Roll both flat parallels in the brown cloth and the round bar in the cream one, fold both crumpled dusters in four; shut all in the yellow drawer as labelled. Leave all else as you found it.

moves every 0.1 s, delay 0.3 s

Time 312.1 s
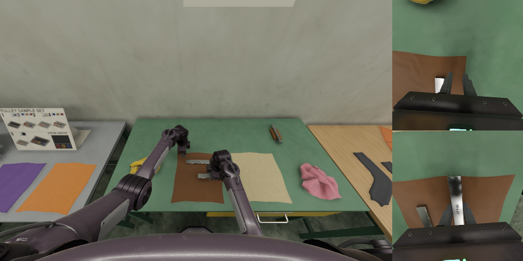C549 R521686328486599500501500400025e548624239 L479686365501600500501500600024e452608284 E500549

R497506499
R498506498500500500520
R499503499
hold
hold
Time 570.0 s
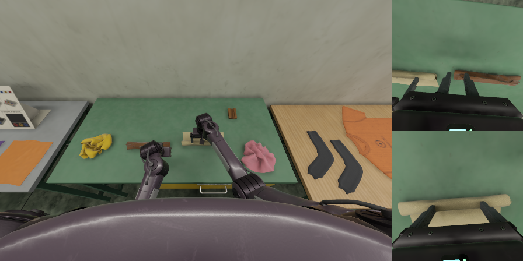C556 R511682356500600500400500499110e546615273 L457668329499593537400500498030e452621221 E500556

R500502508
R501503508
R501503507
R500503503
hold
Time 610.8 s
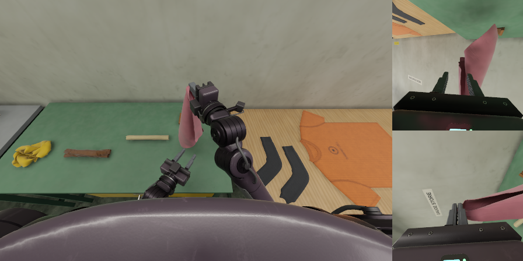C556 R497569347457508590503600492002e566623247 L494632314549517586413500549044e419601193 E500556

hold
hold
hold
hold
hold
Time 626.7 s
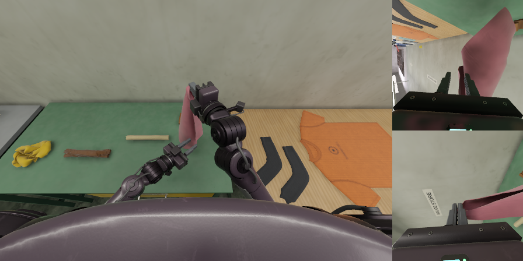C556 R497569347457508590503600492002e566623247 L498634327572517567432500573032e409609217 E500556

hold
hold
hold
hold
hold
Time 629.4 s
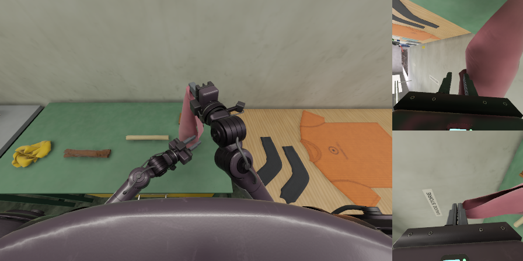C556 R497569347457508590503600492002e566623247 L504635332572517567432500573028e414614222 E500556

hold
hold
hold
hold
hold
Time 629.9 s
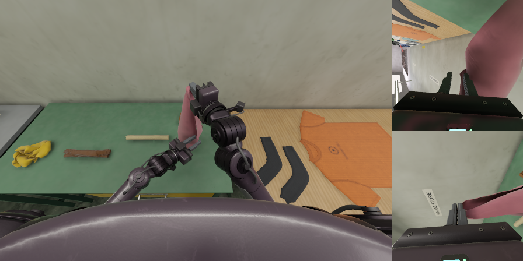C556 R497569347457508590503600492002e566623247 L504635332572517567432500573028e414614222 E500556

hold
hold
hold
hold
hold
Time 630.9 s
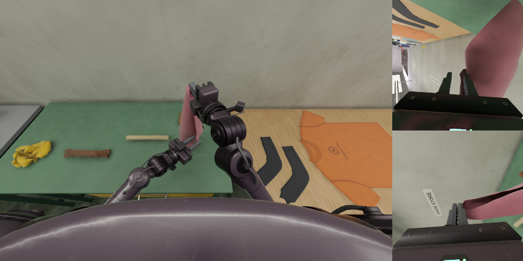C556 R497569347457508590503600492002e566623247 L504635332572517567432500573028e414614222 E500556

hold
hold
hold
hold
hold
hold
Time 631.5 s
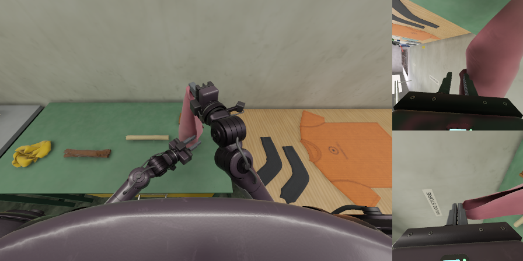C556 R497569347457508590503600492002e566623247 L504635332572517567432500573028e414614222 E500556

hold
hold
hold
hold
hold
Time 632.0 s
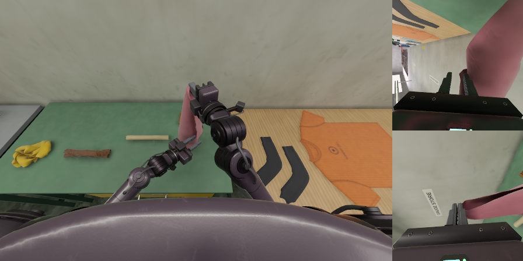C556 R497569347457508590503600492002e566623247 L504635332572517567432500573028e414614222 E500556

L501500499500499500500
L501500500500493500500
L502499500500486500500
L503499500500483500500
L503499500500483501500
L502500501500483501500
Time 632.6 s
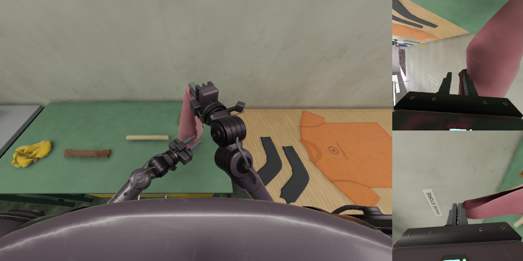C556 R497569347457508590503600492002e567623246 L504635333565517574424501566028e419615217 E500556

L501500502500483500500
L500500502500484500500
L500500501500485500500
L501499502500488500500
L502500502500492500500
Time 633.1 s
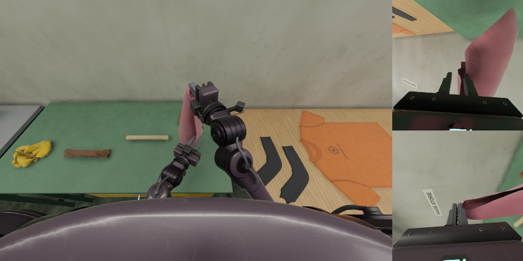C556 R497569347457508590503600492002e566623247 L504636334538518591408500539028e436616208 E500556

L503501506
L503501510
L501500507
hold
hold
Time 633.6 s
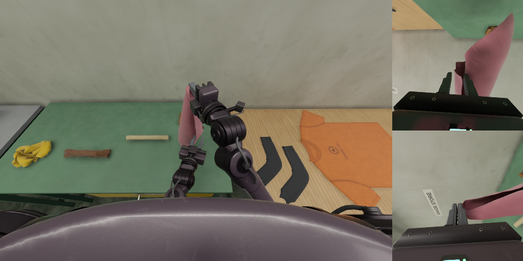C556 R497569347457508590503600492002e566623247 L505636337526518595404500527028e446617209 E500556

hold
hold
L500500499
hold
hold
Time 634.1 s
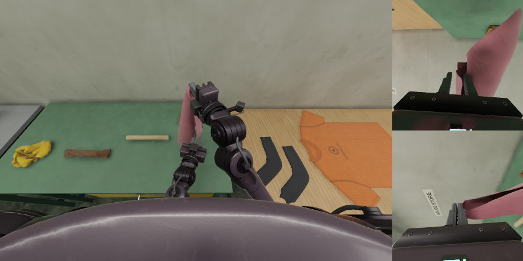C556 R497569347457508590503600493002e566623247 L506636338526518595404500527028e446617209 E500556

hold
L500499499
hold
hold
hold
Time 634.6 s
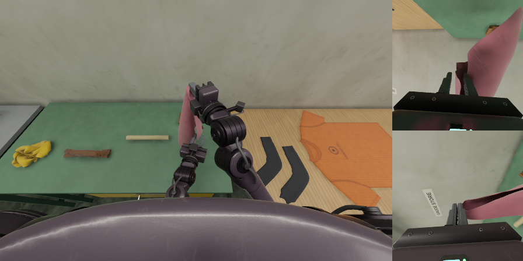C556 R497569347457508590503600492002e566623247 L506636338526518595404500527028e446617209 E500556

hold
hold
hold
hold
hold
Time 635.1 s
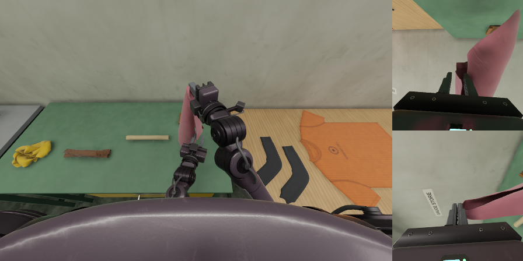C556 R497569347457508590503600492002e566623247 L506636338526518595404500527028e446617209 E500556

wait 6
L500499499500499500493
hold
hold
hold
L499500499501500500494
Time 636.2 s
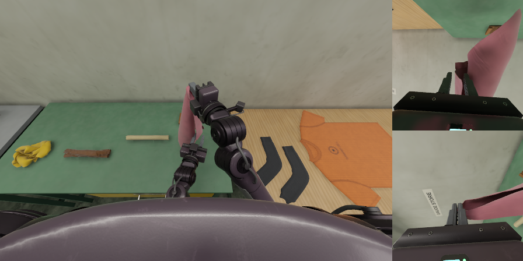C556 R497569347457508590503600492002e566623247 L506636338526518595403500526028e447617209 E500556

hold
hold
L500499499500500500493
hold
L500499498500500500497
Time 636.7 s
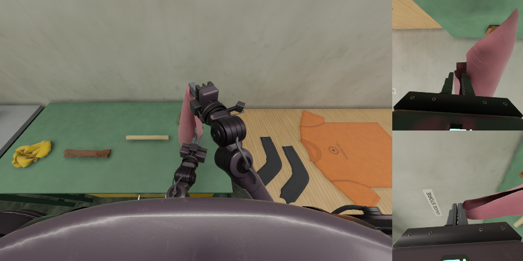C556 R497569347457508590503600492002e566623247 L505636338525517595403500526019e447617209 E500556

L500499498500500500495
L500500499500500500497
L500500499500500500497
L500499499
hold
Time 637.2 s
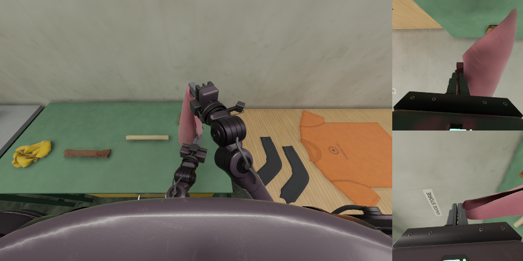C556 R497569347457508590503600492002e566623247 L506636338525517595403500526002e447617209 E500556

hold
hold
hold
hold
hold
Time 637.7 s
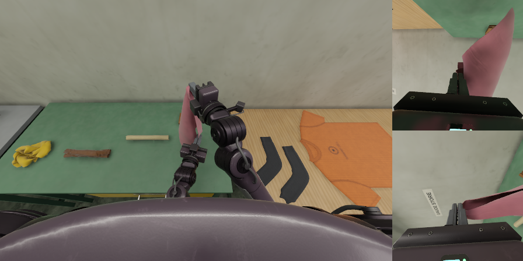C556 R497569347457508590503600492002e566623247 L506636338525517595403500526002e447617209 E500556

hold
hold
hold
hold
hold
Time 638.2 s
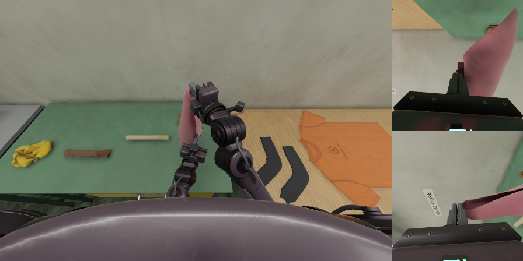C556 R497569347457508590503600492002e566623247 L506636338525517595403500526002e447617209 E500556

hold
hold
hold
hold
R500500498 L499499499500501501500
R504504498499501499500 L495495499501502505500
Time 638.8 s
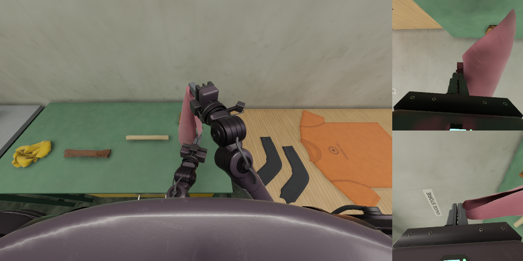C556 R497569347457508590503600492002e566623247 L506636338525517595403500526002e447617209 E500556

R509508498498502499500 L491491500502502510500
R510509497498502499500 L489490500502502513500
R510509497499503499500 L490490500502503513500
R511510497498503500500 L490490500502503513500
R511510497498502500500 L489490500502503513500
R511509498498502499500 L489490500501503513500
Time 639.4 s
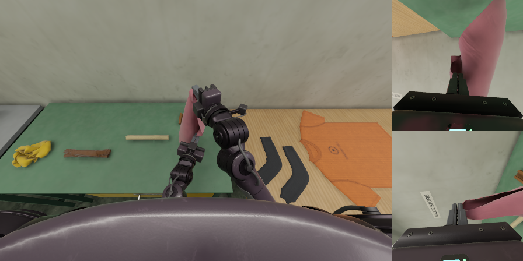C556 R502573346460511591505599490002e569622244 L501632339526520594406482530002e441617210 E500556

R510510498498502499500 L489490500502502513500
R510510498498503500500 L489490500502502513500
R511510497498503500500 L490490500502503513500
R511509497498502499500 L490489500502503513500
R511509497498502499500 L489489500502502513500
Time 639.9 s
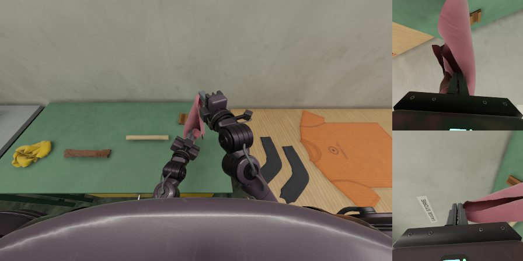C556 R507579346464515592505599485002e573622239 L496628339526523594414461533002e435617211 E500556

R510510497498502499500 L489490500502502513500
R511510498498503499500 L489491500502503513500
R511510498498503500500 L489490501502503513500
R510510497498502500500 L489490501502503513500
R510510497498502499500 L489489500502503513500
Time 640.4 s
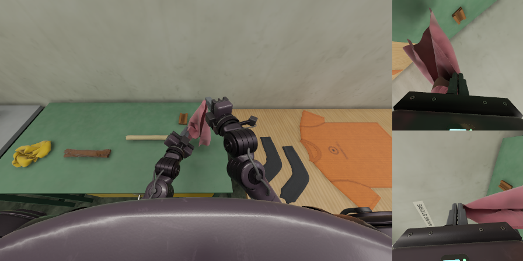C556 R514585345469520593506598481002e577621234 L489622340524527593431438536002e429617213 E500556

R511510497498502499500e503498491 L490490499502502513500e495500503
R511510497498502499500e503498491 L490490500502502513500e496500503
R511509497498503500500 L489490500502503513500
R511509497498503500500 L489490500501503513500
R510510498498502499500 L489490500501502513500
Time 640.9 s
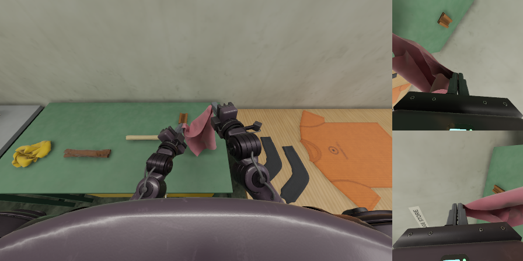C556 R520591344473524593506597477002e581619229 L484616340522530593450421537002e424616215 E500556

R511510498497502499500 L489489500502502513500
R511510497497502499500 L489489500502503513500
R511510497498502500500 L489490500502503513500
R511510497498503500500 L489490500502503513500
R510510497498503499500 L489489500502503513500
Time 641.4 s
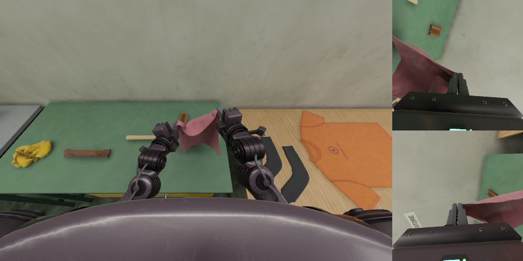C556 R526597343477529593506596472002e584617225 L477611341519533593474411537002e419615218 E500556

R510510497498502499500 L489490500502502513500
R511510497498502499500 L489490500502502513500
R511509497498502499500 L491490500502503512500
R507505498 L494493500501502507500
R502501499
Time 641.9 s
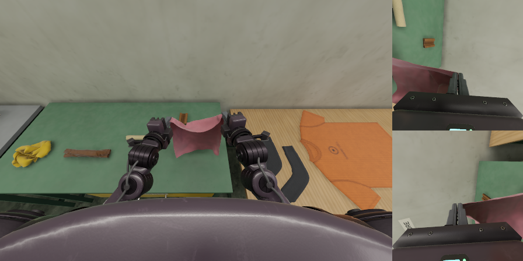C556 R531602343481532593506595469002e588615221 L472606341516534593496406535002e413614222 E500556

hold
hold
hold
hold
hold
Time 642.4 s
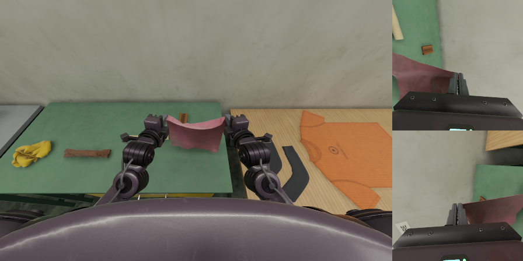C556 R533604342483534593506594467002e589614220 L470604342515534593505406534002e411613223 E500556

hold
hold
hold
hold
hold
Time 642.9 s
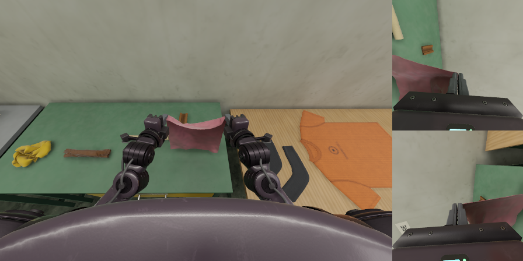C556 R533604342483534593506594467002e589614220 L470604342515534593505406534002e411613223 E500556

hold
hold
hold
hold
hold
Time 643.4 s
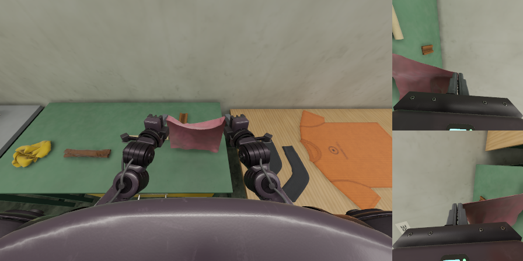C556 R533604342483534593506594467002e589614220 L470604342515534593505406534002e411613223 E500556

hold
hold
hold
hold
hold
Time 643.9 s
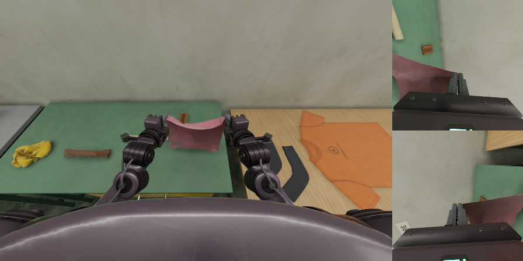C556 R533604342483534593506594467002e589614220 L470604342515534593505406534002e411613223 E500556

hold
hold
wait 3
B497500500
B487500501
B471500501
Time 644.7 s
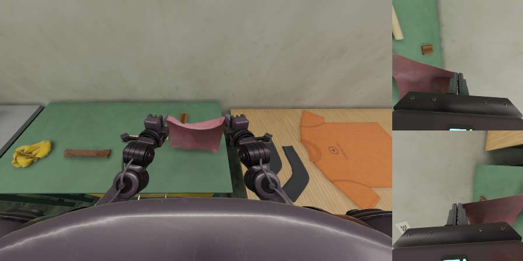C556 R533604342483534593506594467002e589614220 L470604342515534593505406534002e411613223 E500556

B459500501
B456500502
B461500502
B474500501
hold
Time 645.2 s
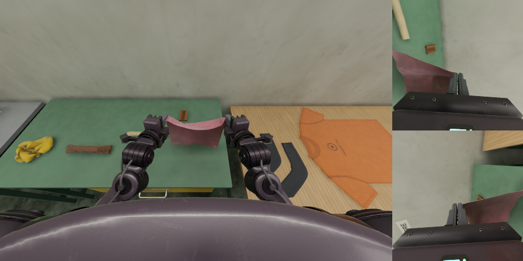C556 R534604341483533593506594467002e589613219 L470604340515534593505406534002e411612222 E500556

hold
hold
hold
hold
hold
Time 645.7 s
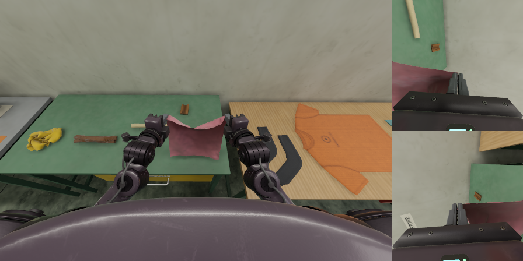C556 R533604343483534593506594467002e589614222 L470604343515534593505406534002e411613224 E500556

hold
hold
hold
hold
hold
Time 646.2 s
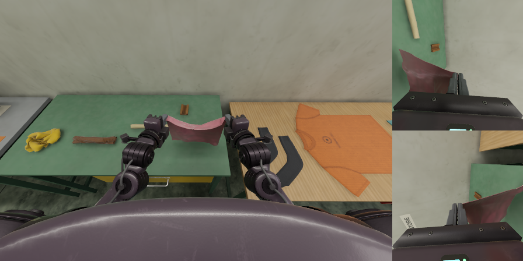C556 R533604342483533593506594467002e589614222 L470604342515534593505406533002e411613224 E500556

hold
hold
hold
R502503500499500500500 L499504500
R504507501 L498507501499500500500
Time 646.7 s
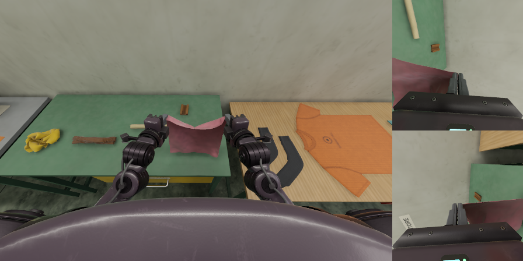C556 R533604342483533593506594467002e589614220 L470604342515534593505406534002e411613223 E500556

R504509500498500500500 L498509500498500501500
R504509499 L498509500
R503509500498500500500 L499509501499501500500
R502510502498501500500 L499510502498501500500
R500511506498501499500 L499511505498500501500
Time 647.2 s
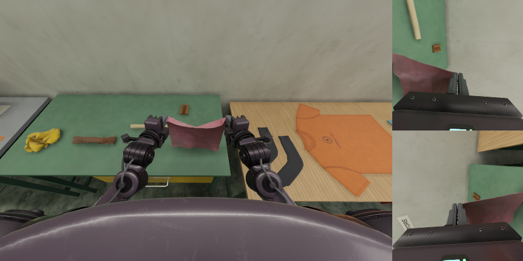C556 R535608343483536592506593465002e591613219 L469608342515536592506407536002e410612222 E500556

R499512510498501499500 L500512510498499501500
R500512515497501500500 L501513516498499500500
R500513519497501500500 L500513520498498500500
R500514521498502500500 L500513520497498501500
R500514520498502500500 L501514520497499501500
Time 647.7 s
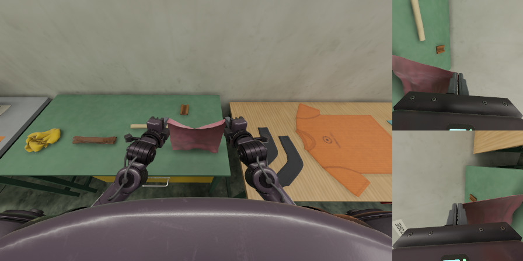C556 R535614347485539591507592461002e589615224 L469614346515539591506408539002e411613226 E500556

R500514518498501500500 L500514518498499500500
R500514517497501499500 L500514516498499500500
R500514516497501499500 L500514516497499501500
R500514516497501500500 L500515517497499501500
R500515517 L500516517497500500500
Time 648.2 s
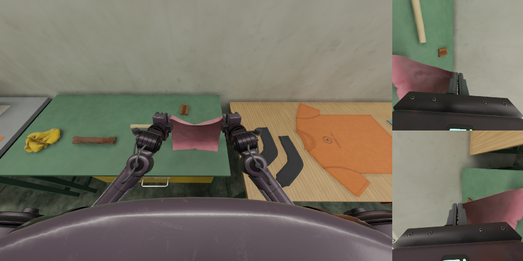C556 R535622358487544589506590457002e584618233 L468622358512543589505410543002e416617234 E500556

R500516517498500500500 L500515517497500500500
R500516516497501500500 L500515516497499501500
R500515516497501500500 L500515516498499500500
R500516516497501499500e488503516 L501516516498499500500
R501516517497501499500 L500517516497499501500
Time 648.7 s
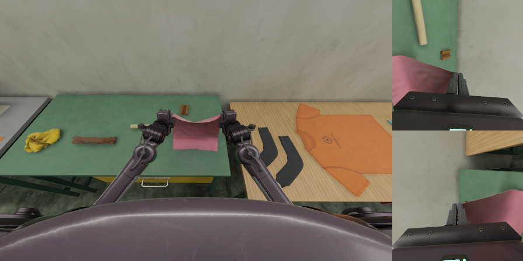C556 R535632369489549587506587452002e580620241 L468632369510549587506413549002e421619242 E500556

R500516517497501500500 L500516516497500501500
R500517516497500500500 L500517517497500500500
R500517516497501500500 L500517516497499500500
R500517516497501500500 L500517516497499500500
R500517516497501499500 L500518516497499500500e514499517
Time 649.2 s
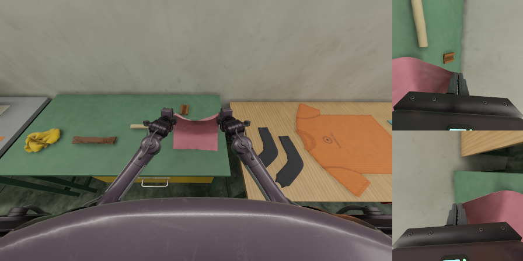C556 R535640378491553584506585447002e575621250 L468640378508553584506415553002e426619250 E500556

R500517515 L500516515497499501500e514499516
R500510508499500500500 L500510508
R501502501
hold
hold
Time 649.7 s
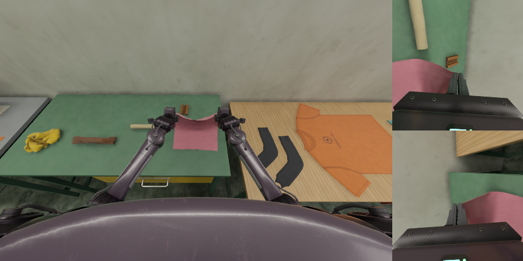C556 R535651387492557582506582443002e571620257 L468650387507558581505418557002e431619257 E500556

hold
hold
hold
L500500500
hold
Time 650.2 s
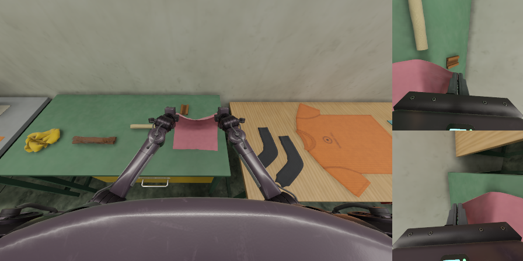C556 R535650388492557582506582443002e571620257 L468651387506558581505418557002e431619258 E500556

hold
hold
L500499499
hold
R500500498 L500499498
R499502489499500500500 L499502491499500500500
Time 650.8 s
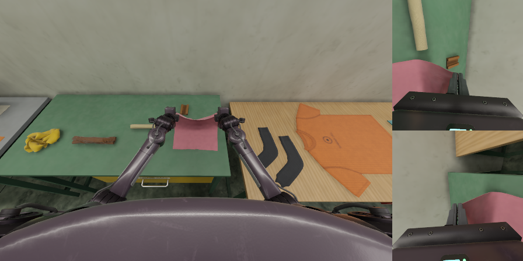C556 R535650387492557582506582443002e571620257 L468651387507558581505418557002e431619258 E500556

R499505479498500500500 L497505482
R500507475498500500500 L496506478498500500500
R500507475498500500500 L496507478498500500500
R499508477498501500500 L498509480498500500500
R499510479497501499500 L499510481497500500500
R499511480497500499500e500501487 L499510481496499501500
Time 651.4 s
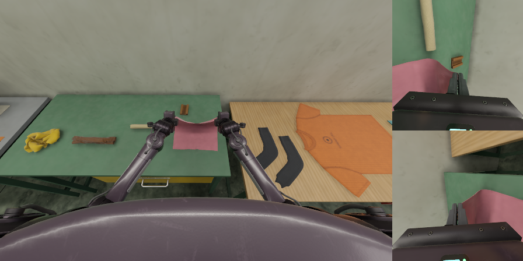C556 R535654377492560580505580440002e574621250 L467654378507560580505420560002e428620251 E500556

R500511479497500500500 L499510480497499501500
R500510479496501500500 L500511479497499500500
R500511479496502500500 L500512479496499500500
R500513480496501500500 L500513480495499500500
R500514482496501500500 L500513482495499500500
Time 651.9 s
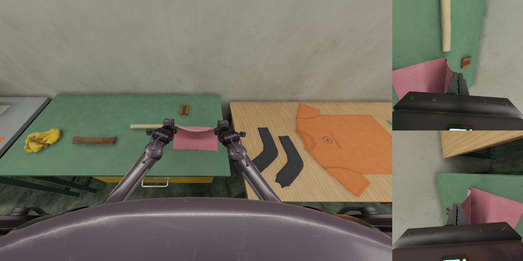C556 R535659367493564576505576436002e575621242 L467660368505564577504423564002e426620244 E500556

R500514484495501499500 L500513484496499501500
R500514485495501499500 L500514485496499501500
R500514486496502500500 L500514486496498500500
R500514487497502500500 L501515487496498500500
R500514489497502500500 L501515488497498500500
